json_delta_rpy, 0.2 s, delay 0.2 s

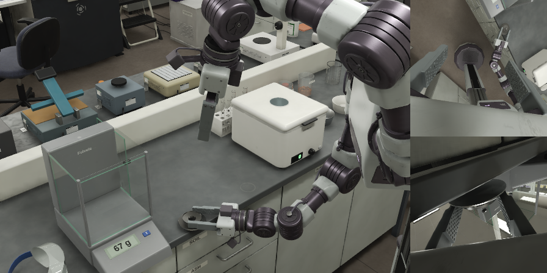R 558 -117 28, 99 -9 -5, 9 100 0, 59. L 470 211 575, 16 -18 -97, -7 -98 17, 104. Camera 385 1069 1055, 9 -85 -52, -99 -10 -1

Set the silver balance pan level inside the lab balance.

{"right": {"position": {"x": 3.0, "y": -3.2, "z": 15.2}, "rotation": {"roll": -12.8, "pitch": 1.7, "yaw": 0.8}, "grip": 0.48}, "left": {"position": {"x": -0.4, "y": -0.1, "z": 0.1}}}
